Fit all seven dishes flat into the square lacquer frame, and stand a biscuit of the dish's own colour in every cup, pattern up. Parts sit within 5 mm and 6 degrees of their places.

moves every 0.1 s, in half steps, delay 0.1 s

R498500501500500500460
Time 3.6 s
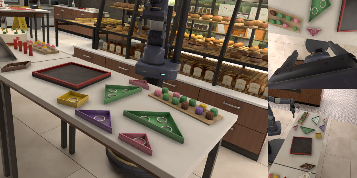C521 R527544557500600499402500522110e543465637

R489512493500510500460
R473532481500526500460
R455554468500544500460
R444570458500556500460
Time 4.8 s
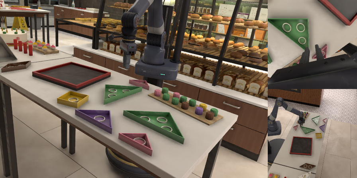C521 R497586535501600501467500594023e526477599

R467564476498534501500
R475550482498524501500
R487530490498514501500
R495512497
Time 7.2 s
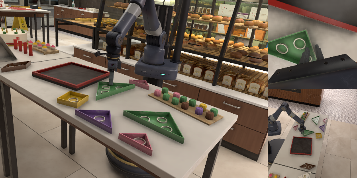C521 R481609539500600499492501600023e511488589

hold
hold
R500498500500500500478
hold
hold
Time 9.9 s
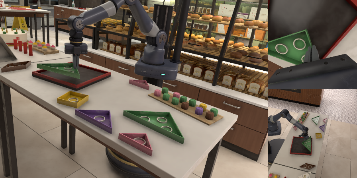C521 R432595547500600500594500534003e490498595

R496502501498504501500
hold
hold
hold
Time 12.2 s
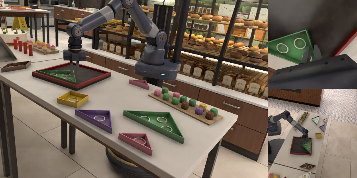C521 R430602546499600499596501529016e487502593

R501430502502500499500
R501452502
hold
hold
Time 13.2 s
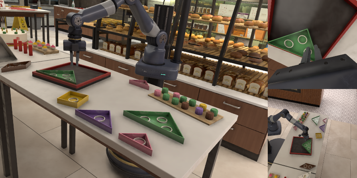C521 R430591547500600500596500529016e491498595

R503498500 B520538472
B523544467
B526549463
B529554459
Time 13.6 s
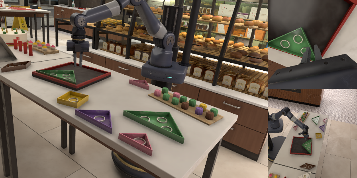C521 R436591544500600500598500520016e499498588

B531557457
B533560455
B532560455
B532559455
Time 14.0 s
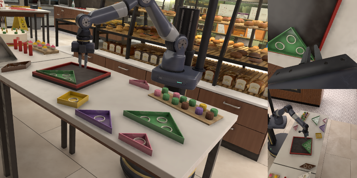C521 R443591541500600500600500507016e512498576

B531557456
B529554459
B527551462
B524544467
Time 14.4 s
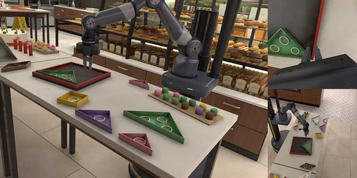C521 R450591537500600500600500494016e523498562

B520537471
B515530477
B511522484
B507514490
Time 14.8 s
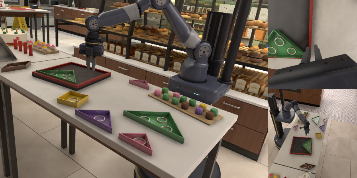C521 R454591533500600500599500486016e529498552

hold
hold
R504498500500500500507 B500500500
R524498480500498500500
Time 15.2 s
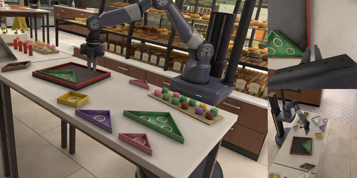C521 R455591532500600500599500483016e530498550

R548498460499496502500
R570498445499494502500
R580498437500494500500
R584498432501494498500
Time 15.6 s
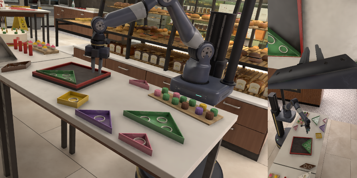C521 R464591524499600499599501486023e536493546

R584498432500492500500
R584498432500492500500
R584498432500494500500
R582500431498494499500
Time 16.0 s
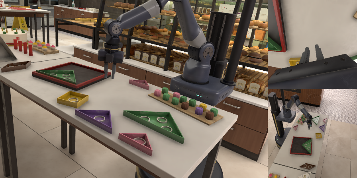C521 R482591509499600500600501492023e546486540

R582500431499492497500
R581498433501492498500
R584498432500494500500
R583498434498494499500
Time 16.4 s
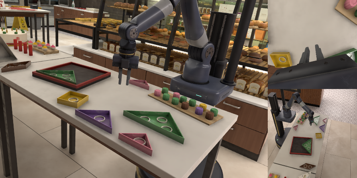C521 R500591493499600500600501497023e555483533

R583500434498492499500
R581500433500492500500
R582498431500492500500
R581498433500494500500
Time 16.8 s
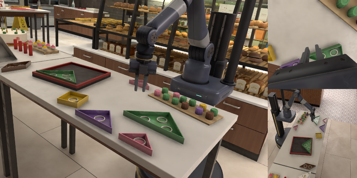C521 R518591478499600500600501502023e564481527

R581500433498494499500
R581502433499492497500
R579506434501492498500
R575514437500494500500
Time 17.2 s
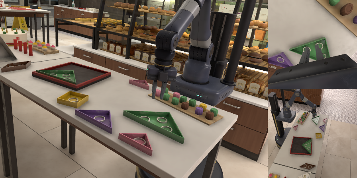C521 R535592463499600500600501508023e571482520

R565524445498496499500
R544534464498496499500
R526538481
R511524494
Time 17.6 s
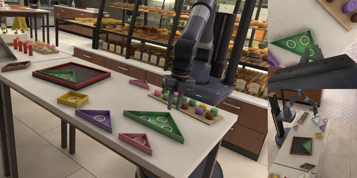C521 R548596451499600500599501511023e576486512

hold
hold
hold
hold
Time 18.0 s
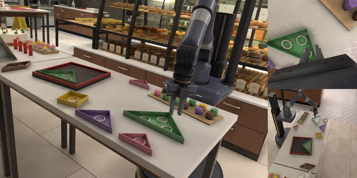C521 R551600449499600500599501512023e576487510

hold
hold
R498498504
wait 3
R500514504
R500528504
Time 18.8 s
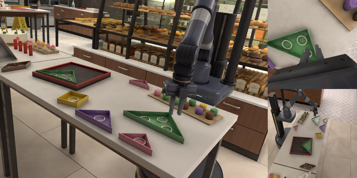C521 R550600450500600500599501512023e575487510

R500536504
R499534502
R499526502
R499516502
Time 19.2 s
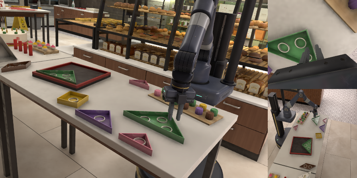C521 R550606450500600500599500512023e574490507

R499506502
hold
hold
R501498503498500499478
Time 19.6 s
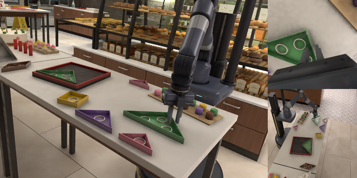C521 R550610450499600500599501512023e574491506

hold
hold
hold
hold
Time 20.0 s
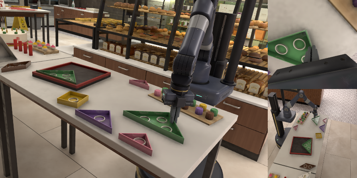C521 R550609450500600499599500512003e574491506

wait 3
R501468503
R498438506500498500500
R480422520499492502500
R463428541499484502500
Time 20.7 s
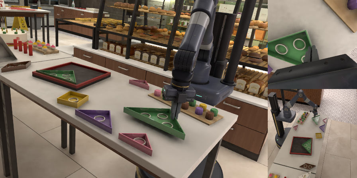C521 R550605450500600499599500512003e575488509

R444448559500476500500
R434472572502470501500
R427488577502466501500
R426494579500466500500
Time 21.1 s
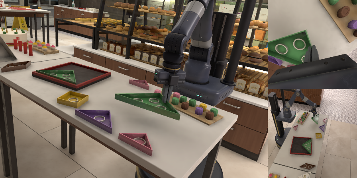C521 R539592462500600499596500529003e572481520

R427498577500468500500
R427498577499466502500
R427498577499466502500
R426498579499466502500
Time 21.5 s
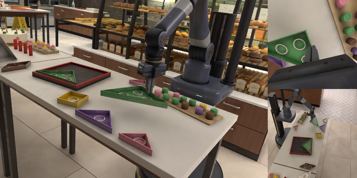C521 R523592479500600499585500553003e566479528

R427498577502468501500
R427498577502468501500
R427498577499466502500
R427498577499466502500
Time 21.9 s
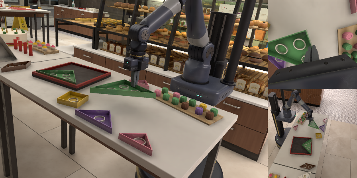C521 R507592496500600500569500572003e559479535

R427498577500466500500
R428498576500468500500
R428498576499468502500
R427496577499466502500
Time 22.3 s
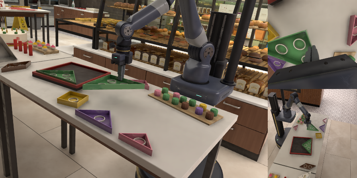C521 R493592511501600499551500586003e551482542

R427498577499466502500
R430498576499468502500
R428498576501468503500
R427498577501466503500
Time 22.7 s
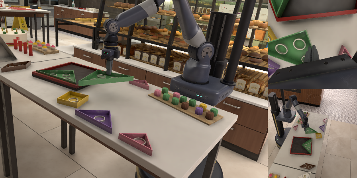C521 R476592530500600499525501597003e543486550

R427498577500466500500
R428498576500468500500
R428500576499468502500
R430502576499466502500
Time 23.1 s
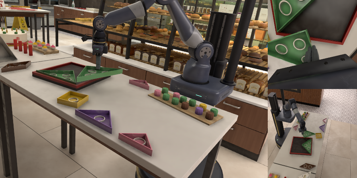C521 R459592547500600500500500600003e533493557

R434504572499468502500
R441510561499474502500
R456518546500480500500
R471524531500486500500
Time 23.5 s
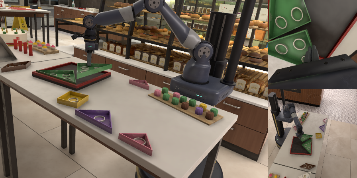C521 R445593563500600500477500597003e524504564

R487514514
hold
hold
hold
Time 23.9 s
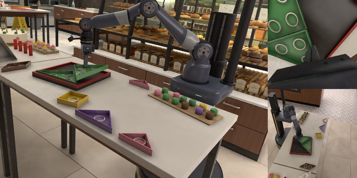C521 R441597567500600500470500596003e520509566

hold
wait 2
R505496498
hold
hold
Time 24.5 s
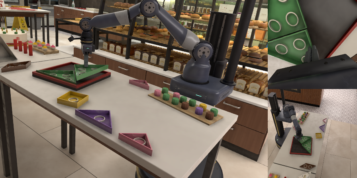C521 R441597567500600500471500596003e521509566

hold
R500504500497500501500
R499510502496500500500
R499516502
R500520500
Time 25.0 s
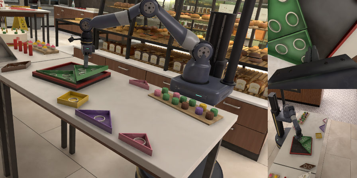C521 R441598567500600499471501596003e520509566

R503522499
R503520499
R503516499
R502514496
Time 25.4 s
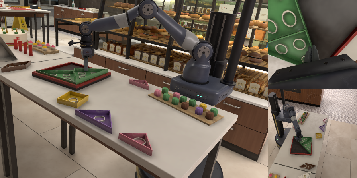C521 R441603567500600499471501596003e519512567

R503508497
R503506499500500500513
hold
hold
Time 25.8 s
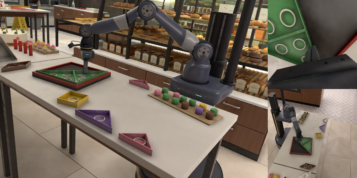C521 R441606567500600499471501596007e518513566

hold
hold
hold
R502470496500498500500
R506442487500494500507
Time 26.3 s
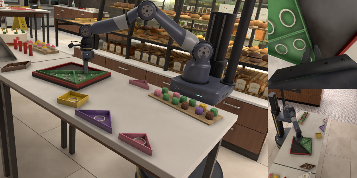C521 R441605567500600499470501596016e518513566

R524444456499474502500
R543462421500454500500
R554478401500442500500
R555490398500440500500
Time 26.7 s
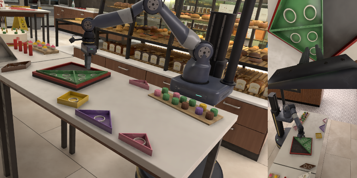C521 R445596557500600499453501588023e523505562

R555496399500440500500
R555498398500440500500
R553498397500440500500
R553498399500440500500
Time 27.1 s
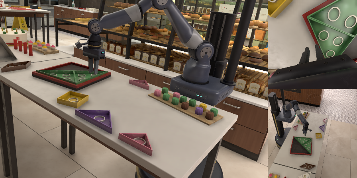C521 R458595532500600499416500554023e530497551

R553498399498440499500
R554498399498442499500
R555498398500440500500
R554498399500440500500
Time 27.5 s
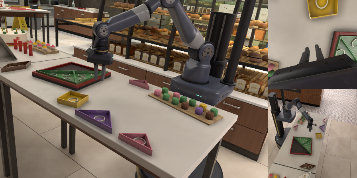C521 R468595512500600499401500517023e536495540

R553498399500440500500
R553498399498440499500
R552498400498440499500
R554498401500440500500
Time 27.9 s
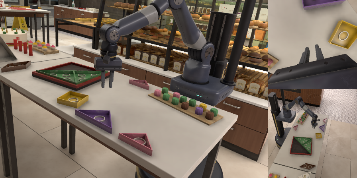C521 R481595486500600500406500465023e541495529

R554500399500442500500
R553500397498440499500
R553498399498440499500
R552498400500442500500
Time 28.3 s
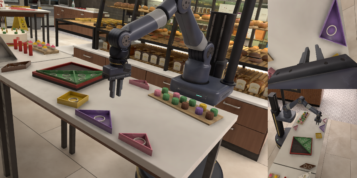C521 R492595463500600500431500427023e546499517

R553498399500440500500
R553500399498440499500
R553500399498440499500
R552500400497442501500
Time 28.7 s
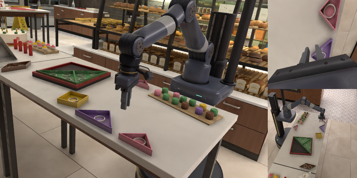C521 R503595441500600501470501405023e551506505

R548506410497446501500
R540512423498454499500
R528520445498468499500
R520524465500478500500
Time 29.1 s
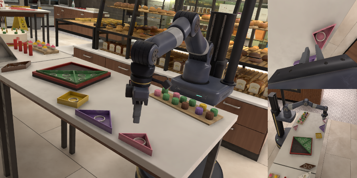C521 R512596424500600500505500400023e555519494

R509514484
R503504497498496499500
R499498502
hold
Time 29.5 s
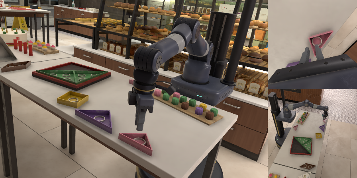C521 R514599418500600500515500401023e556525491

hold
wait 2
R498498504
R498498506
hold
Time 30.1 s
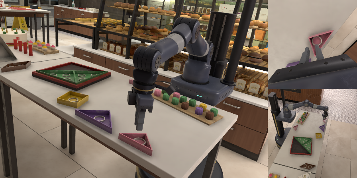C521 R514600418500600500515500401023e556525491

hold
hold
R502506505
R502516510499500502500
R503530508
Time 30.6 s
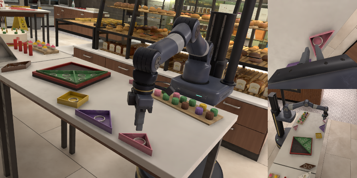C521 R514600419500600500515500401023e555524491

R503542503
R501538503
R499520502
R499508502
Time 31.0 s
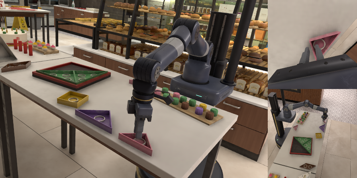C521 R514609420499600500515500401023e555526490

hold
hold
R499496502500500500478
hold
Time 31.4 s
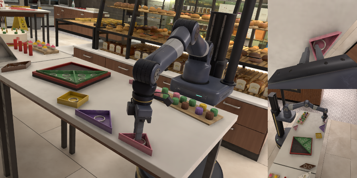C521 R514609420499600500515500401023e555526490

hold
hold
R501498503
hold
